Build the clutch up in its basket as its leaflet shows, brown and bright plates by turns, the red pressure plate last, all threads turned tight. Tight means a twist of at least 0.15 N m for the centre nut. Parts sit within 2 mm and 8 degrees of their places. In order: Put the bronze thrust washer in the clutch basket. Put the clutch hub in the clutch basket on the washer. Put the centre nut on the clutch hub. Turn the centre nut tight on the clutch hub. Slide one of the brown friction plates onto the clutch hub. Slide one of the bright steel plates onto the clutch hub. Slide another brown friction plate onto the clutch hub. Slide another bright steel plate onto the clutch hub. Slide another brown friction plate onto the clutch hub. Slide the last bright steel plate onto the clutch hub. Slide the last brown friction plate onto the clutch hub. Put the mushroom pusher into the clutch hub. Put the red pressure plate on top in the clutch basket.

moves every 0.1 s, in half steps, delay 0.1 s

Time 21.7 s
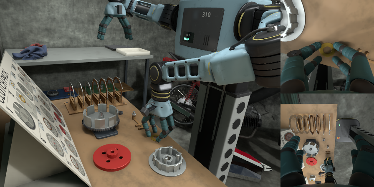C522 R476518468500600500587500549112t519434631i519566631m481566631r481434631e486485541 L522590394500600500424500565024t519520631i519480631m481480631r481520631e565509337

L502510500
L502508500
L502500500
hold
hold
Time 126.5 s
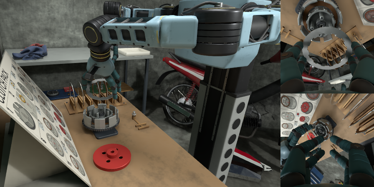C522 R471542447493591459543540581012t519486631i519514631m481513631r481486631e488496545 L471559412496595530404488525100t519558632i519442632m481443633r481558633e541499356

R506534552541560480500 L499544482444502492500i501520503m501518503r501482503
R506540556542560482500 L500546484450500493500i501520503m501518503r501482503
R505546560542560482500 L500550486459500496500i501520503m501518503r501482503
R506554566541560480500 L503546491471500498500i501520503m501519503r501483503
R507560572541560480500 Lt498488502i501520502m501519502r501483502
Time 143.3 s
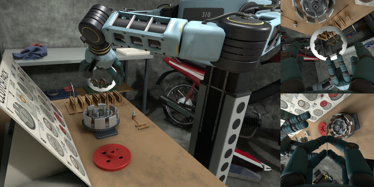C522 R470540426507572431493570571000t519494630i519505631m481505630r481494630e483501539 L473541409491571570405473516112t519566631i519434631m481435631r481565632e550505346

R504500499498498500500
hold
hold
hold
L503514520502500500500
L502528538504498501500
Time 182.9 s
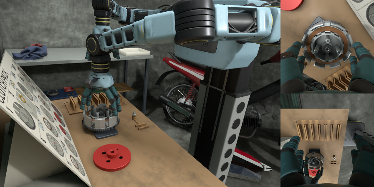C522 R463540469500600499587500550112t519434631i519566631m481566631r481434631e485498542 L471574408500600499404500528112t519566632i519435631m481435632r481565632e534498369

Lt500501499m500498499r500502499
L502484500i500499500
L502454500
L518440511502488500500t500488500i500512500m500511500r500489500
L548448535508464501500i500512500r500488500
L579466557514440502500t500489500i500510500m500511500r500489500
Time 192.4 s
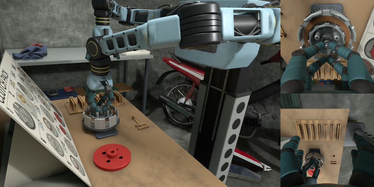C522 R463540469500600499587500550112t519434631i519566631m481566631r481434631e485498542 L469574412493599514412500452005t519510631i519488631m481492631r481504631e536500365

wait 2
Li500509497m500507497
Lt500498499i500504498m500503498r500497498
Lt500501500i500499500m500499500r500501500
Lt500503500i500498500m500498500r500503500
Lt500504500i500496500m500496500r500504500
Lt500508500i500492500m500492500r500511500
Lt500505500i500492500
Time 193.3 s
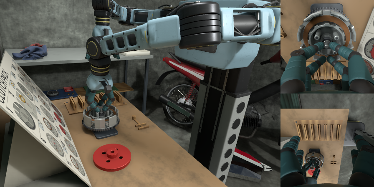C522 R463540469500600499587500550112t519434631i519566631m481566631r481434631e485498542 L469574412493599514412500452015t519515631i519484631m481488631r481510631e536500365

Li500497500
Li500501500
Li500503500r500502500
Lm500499500
L504478499
L504446497500502502500t500502500i500499500m500498500r500502500
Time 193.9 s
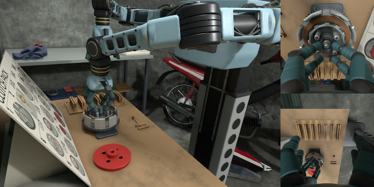C522 R463540469500600499587500550112t519434631i519566631m481566631r481434631e485498542 L469574412493599514412500452019t519517631i519482631m481483631r481518631e536499364

L514434472498520500500t500513500i500487500m500486500r500513500
L528446433492548501500t500525500i500475500m500475500r500525500
L543470393488574502500t500533500i500466500m500466500r500534500
L553488369486590502500t500536500i500467501m500467501r500533501
L558496358486598500500i500475500m500475500r500525500
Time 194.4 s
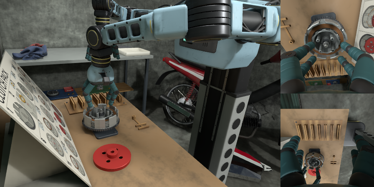C522 R463540469500600499587500550112t519434631i519566631m481566631r481434631e485498542 L474565399495599511402497481087t519554632i519450632m481450632r481550633e541495355

L559498356484602500500i500484499m500484499r500516499
L560504358484602500500
L558510360484600500500i500496499
L551530379486586500500r500501499
L537556412490562499500
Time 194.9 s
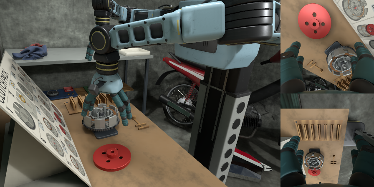C522 R463540469500600499587500550112t519434631i519566631m481566631r481434631e485498542 L483566375499600504408497539112t519566631i519434631m481434631r481566632e554494342

L524582446492538499500
L512598474
L506584489
L504554497
hold
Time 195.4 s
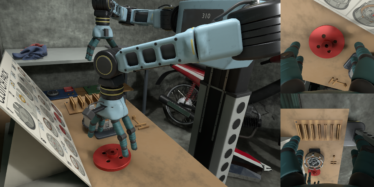C522 R462540469500600499587500550112t519434631i519566631m481566631r481434631e485498542 L486582366500600500419500559112t519566631i519434631m481434631r481566631e555501342

hold
hold
hold
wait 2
L504516501
L504532501502500500500
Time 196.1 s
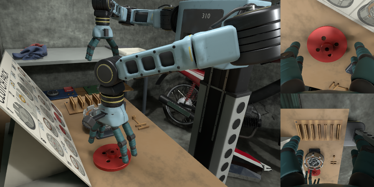C522 R463540469500600499587500550112t519434631i519566631m481566631r481434631e485498542 L487583366499600500419500559112t519566631i519434631m481434631r481566631e555501342

L504544501
L504544501e486518512
L504532499
hold
L502506500
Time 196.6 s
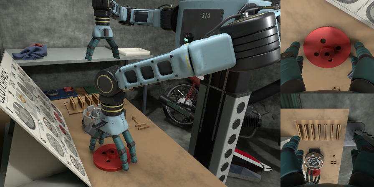C522 R463540469500600499587500550112t519434631i519566631m481566631r481434631e485498542 L487590366500600501419500559112t519566631i519434631m481434631r481566631e554504343

hold
hold
hold
Lt500488500i500512500m500512500r500487500
hold
Lt500490499i500510499m500510499r500490500
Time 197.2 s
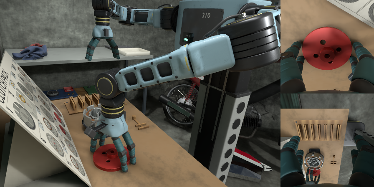C522 R463540469500600499587500550112t519434631i519566631m481566631r481434631e485498542 L487591366500600501419499559101t519558631i519441631m481441631r481558631e554504343

Lt500498501i500506502m500507502r500494502
Lt500489504i500521505m500522505r500479504
Lt500479504i500536504m500536504r500465503
Lt500478503i500536503m500536503r500464502
Li500535502r500464501
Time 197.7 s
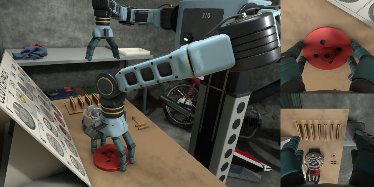C522 R463540469500600499587500550112t519434631i519566631m481566631r481434631e485498542 L487590366500600501419499559098t520557632i519443633m481443633r481557632e554504343

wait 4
L502480502
L502456502
L502424500
L502398502
L496386515
L491388534
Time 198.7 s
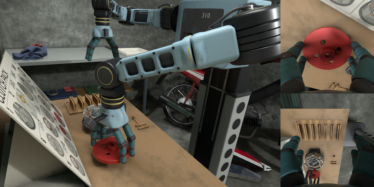C522 R463540469500600499587500550112t519434631i519566631m481566631r481434631e485498542 L487578367499600501419499559098t520557632i519443633m481443633r481557632e556498341

L476414568500498498500
L464444598
L456470624
L451488635
L452494641
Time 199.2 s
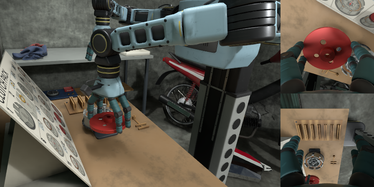C522 R462540469500600499587500550112t519434631i519566631m481566631r481434631e485498542 L480567384500600500418500558098t520557632i519443633m481443633r481557632e546494349

L452500639t498478503i501534502m501535502r501464501
L458510624
L465522604
L478522570i501535501m501536501r501464501
hold
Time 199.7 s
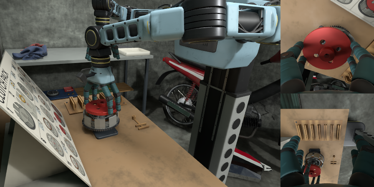C522 R462540469500600499587500550112t519434631i519566631m481566631r481434631e485498542 L472568405501600500418501558098t519557633i519442633m481442633r481556632e535498366

hold
hold
Li501535501m501536501r501465501
Li501535501m501536501r501465501
Li501535501m501536501r501465501
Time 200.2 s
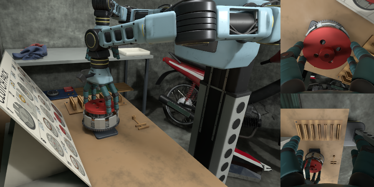C522 R463540469500600499587500550112t519434631i519566631m481566631r481434631e485498542 L471570408500600500418500558098t519557633i519442633m481442633r481556632e534498368

L504502499i501535501m501536501r501465501
L504504499i501535501m501536501r501464501
L504506499i501535501m501536501r501464501
L502506500i501535501m501536501r501464500
L502508500i501535501m501536501r501465500
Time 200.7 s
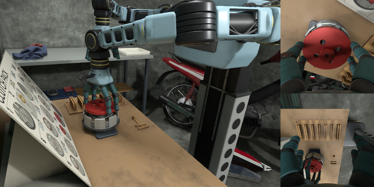C522 R463540469500600499587500550112t519434631i519566631m481566631r481434631e485498542 L471571408500600500418500558098t519557633i519442633m481442633r481556632e534499368

L502508500i501535501m501536501r501465500
L504510499i501535501m501536501r501465500
L504510499i501535501m501536501r501465500
L504510499i501535501m501536501r501465500
L504510499i501535501m501536501r501465500
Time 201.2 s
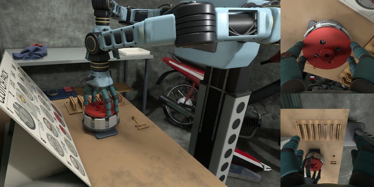C522 R463540469500600499587500550112t519434631i519566631m481566631r481434631e485498542 L471573408500600500418500558098t519557633i519442633m481442633r481556632e534500368

Li501535501m501536501r501465500
Li501535501m501536501r501465500
Li501535501m501536501r501465500
Li501535501m501536501r501465500
Li501535501m501536501r501465500
Li501535501m501536501r501465500
Lt499484502i501526502m501527502r501473502
Lt500495501i500509502m500509502r500491502
Lt500501500i500499500m500499500r500501500
Lt500503500i500497500m500497500r500503500
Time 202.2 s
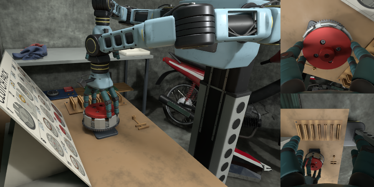C522 R463540469500600499587500550112t519434631i519566631m481566631r481434631e485498542 L471574408500600500419500558101t519558632i519441632m481441632r481558632e534500368

Lt500503500r500503500
hold
hold
L502500500t500501501i500500501r500501501
L502496500
L508468499502498500500
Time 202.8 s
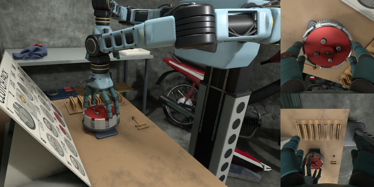C522 R463540469500600499587500550112t519434631i519566631m481566631r481434631e485498542 L471574409500600500418500558108t519562633i519438633m481438632r481562633e534500368

L516438496502492500500
L535420489500480502500t500500499i500499500m500499500r500501499e517448463
L556420482500464502500t500502499i500498499m500497500r500503499
L572426479500454500500t499503498i500497498m500497499
L581430476500448498500t499503499m500497499r500503499
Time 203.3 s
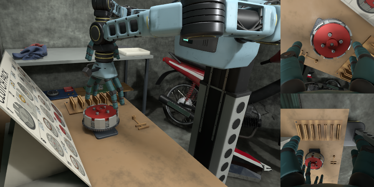C522 R463540469500600499587500550112t519434631i519566631m481566631r481434631e485498542 L479561406499600501410499543112t519564632i519436632m481436632r481564632e538492361

L583432475500446498500i500498499
L583432475502446498500
L583432475502444498500t500501500i500499500
L581436476502448498500
L562452483500460498500
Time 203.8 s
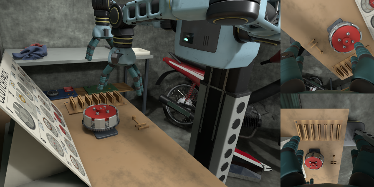C522 R463540469500600499587500550112t519434631i519566631m481566631r481434631e485498542 L492549402499600501401498512112t518566631i519434631m481435632r481566631e548483349

hold
hold
hold
hold
hold
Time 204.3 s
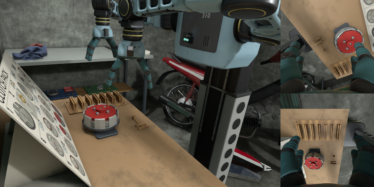C522 R462541469500600499587500550112t519434631i519566631m481566631r481434631e485498542 L497546401499600500400499502112t518566631i519434631m481435632r481566631e551481347

hold
hold
hold
hold
hold
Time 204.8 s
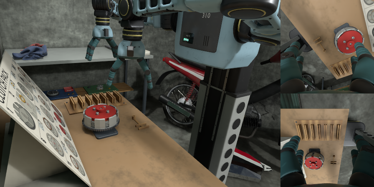C522 R463540469500600499587500550112t519434631i519566631m481566631r481434631e485498542 L497546401499600500400499502112t518566631i519434631m481435632r481566631e551481347

hold
hold
hold
hold
hold
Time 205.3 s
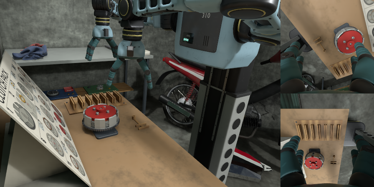C522 R463540469500600499587500550112t519434631i519566631m481566631r481434631e485498542 L497546401499600500400499502112t518566631i519434631m481435632r481566631e551481347

done
